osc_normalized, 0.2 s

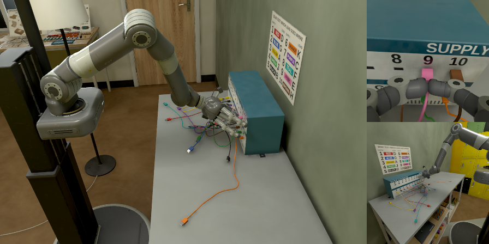R 761 97 157, 89 -4 -46, -3 -100 3, 0, tips 0 -12 157, 30 110 168, 0 9 160, -30 110 168. Base. Camera 509 -1015 893, 0 83 -55, 100 -4 -5

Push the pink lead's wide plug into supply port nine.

[0.012, -0.001, 0.005, 0.000, 0.000, 0.000, 1.00, 0.000, 0.000, 0.000, 0.000, 0.000, 0.000, 0.000, 0.000, 0.000, 0.000, 0.000, 0.000, 0.000, 0.000, 0.000]
